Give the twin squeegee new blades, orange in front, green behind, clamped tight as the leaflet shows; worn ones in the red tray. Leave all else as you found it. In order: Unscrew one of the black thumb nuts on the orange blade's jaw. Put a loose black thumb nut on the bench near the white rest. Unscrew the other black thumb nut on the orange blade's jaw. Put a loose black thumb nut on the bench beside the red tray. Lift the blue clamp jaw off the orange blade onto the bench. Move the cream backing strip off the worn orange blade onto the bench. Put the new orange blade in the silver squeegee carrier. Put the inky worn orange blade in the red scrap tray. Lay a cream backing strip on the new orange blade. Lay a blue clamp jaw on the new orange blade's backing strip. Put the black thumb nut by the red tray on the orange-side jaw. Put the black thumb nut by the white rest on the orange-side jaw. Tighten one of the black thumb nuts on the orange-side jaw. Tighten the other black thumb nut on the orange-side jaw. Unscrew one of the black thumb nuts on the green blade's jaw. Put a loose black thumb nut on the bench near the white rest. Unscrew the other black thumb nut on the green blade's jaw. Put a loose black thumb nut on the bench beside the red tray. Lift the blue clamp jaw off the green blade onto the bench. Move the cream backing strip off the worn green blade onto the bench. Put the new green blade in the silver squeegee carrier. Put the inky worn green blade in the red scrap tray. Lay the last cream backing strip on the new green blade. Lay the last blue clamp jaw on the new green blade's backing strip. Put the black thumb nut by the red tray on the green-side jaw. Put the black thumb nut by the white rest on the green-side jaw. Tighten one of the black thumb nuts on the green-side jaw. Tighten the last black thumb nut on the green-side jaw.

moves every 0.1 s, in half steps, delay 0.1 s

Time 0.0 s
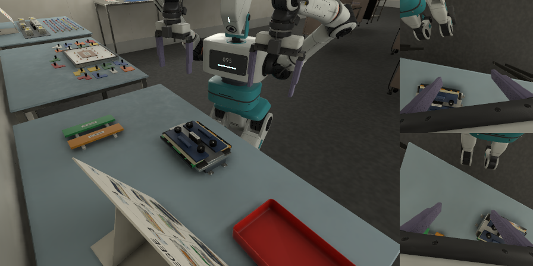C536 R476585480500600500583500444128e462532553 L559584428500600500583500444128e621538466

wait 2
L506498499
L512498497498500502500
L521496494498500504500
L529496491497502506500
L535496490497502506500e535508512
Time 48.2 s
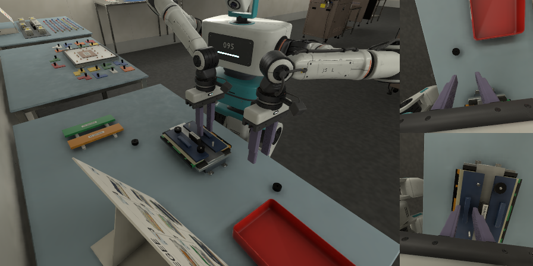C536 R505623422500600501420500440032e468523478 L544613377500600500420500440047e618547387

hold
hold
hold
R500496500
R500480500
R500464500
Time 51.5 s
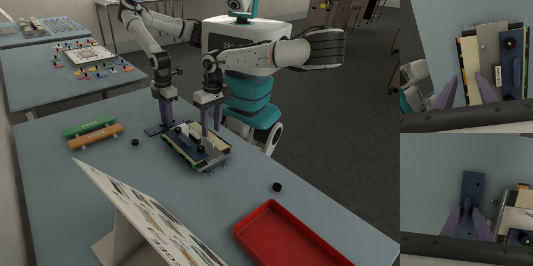C536 R466635455500600500560500420033e430538514 L511626426500600500420500440047e572539387

L509502505
L513502508
L513502510
L513502510
L511502507
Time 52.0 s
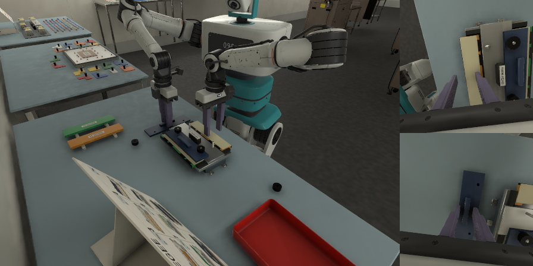C536 R466635455500600500560500420033e430538514 L513626428499600500420499440047e573538387

L507502505
hold
L502502500
hold
R500496500500502500534 L502500500
R496470500500506500500 L502494500
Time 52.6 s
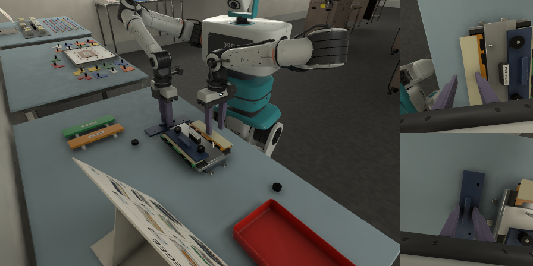C536 R466635455500600500560500420033e430538514 L515626429499600500420499440047e574538387

R488444497500518500500e506472519 L500490498
R463448486500550500500e506472519 L493492493
R436468477502580500500e502484514 L485498488
R427486474502594498500e501494506 L483502488
R428496476500598500500e502496502 L485504488
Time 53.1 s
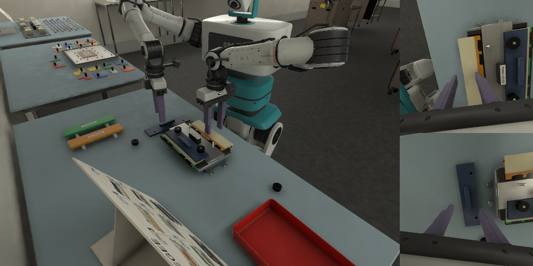C536 R458624452500600500527500404067e431533518 L514625428500600500420500440047e573538387

R432498476500598502500e502496496 L491504493
R436500477500596502500e501502492 L496506498
R438502477500596500500e495516493 L498508500
R436502479500596500500e495516491 L500506500500500500486
R436502479500596502500e495518489
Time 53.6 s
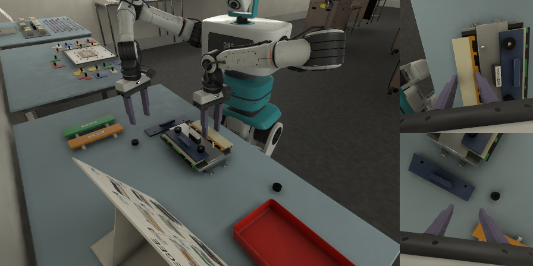C536 R440624446501600500438501421067e430534517 L511627426500600500420500440047e572539387

R438500477500596502500e495520487
R438502477500596502500
R436502477500596502500e500518480
R434500476500596502500e499524476 L500502500
R432502476500596500500e503520470
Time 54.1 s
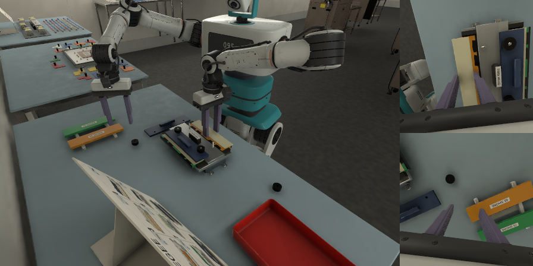C536 R422624439500600500400500502067e430539512 L511627426500600500420500440039e572539387

R432502476500590500500
R434502476500580502500 L500500500
R444500480500562502500 L500490500
R459500485500544502500 L500480500
R479500492500524502500 L500476500
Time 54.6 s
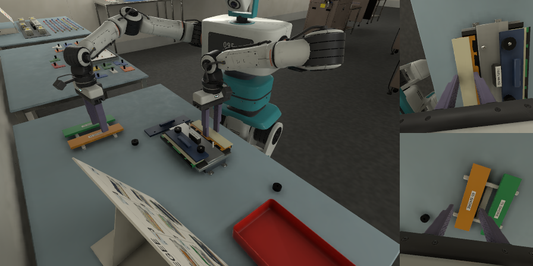C536 R404624433501600500432501573067e432545502 L511626426500600500420500440039e572539387

R492500497 L500480500
L500488500
hold
L500500500
hold
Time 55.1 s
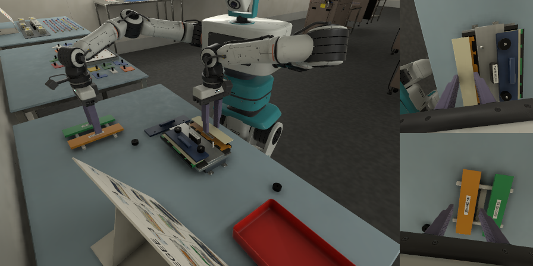C536 R401624433500600500440500580067e433546500 L511622426500600500420500440039e573537387

R500502500 L500496500
R496512500 L500470498500496500500e511482505
R492522497500498500500 L504446486500490500500e523472507
R494526497 L516450449500468500500e551482498
R498528498e494520503 L531468409500444500500e571496494
R500526500e493520505 L537486387500428500500e578508491
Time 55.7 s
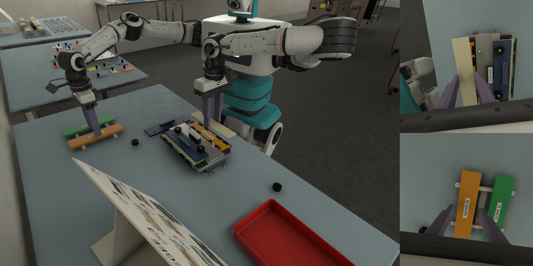C536 R400628432500600500439500579067e432549499 L513613421500600500428500431039e579533388

R500522502500500500475 L537496383500418498500e569510494
L537500383500414498500
R500504500 L537506383498414500500
L535526389498416500500
L531548403498420498500e523520495
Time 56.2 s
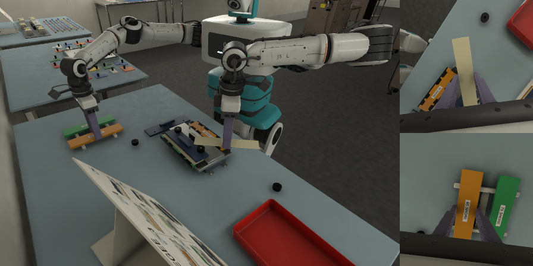C536 R400633432500600500439500579049e432552499 L523612389500600501497501400039e598537386

L522568430498430498500e507518495
L513576457498444500500
R500500500500500500504 L504574480498460500500
R500498500 L501564492498472502500
R500486500 L500550498498486502500
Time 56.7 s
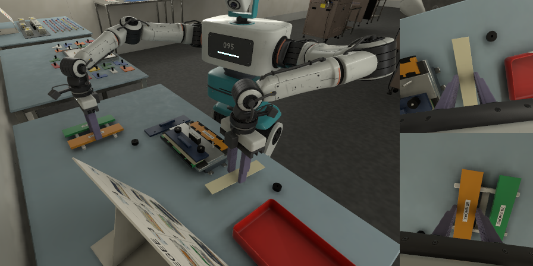C536 R400633432500600500439500579049e432552499 L528629372500600501555500416039e600544384

R500472500 L500536500500496500513
R500470500 L500518502
R500476500
R500486500
R500494500
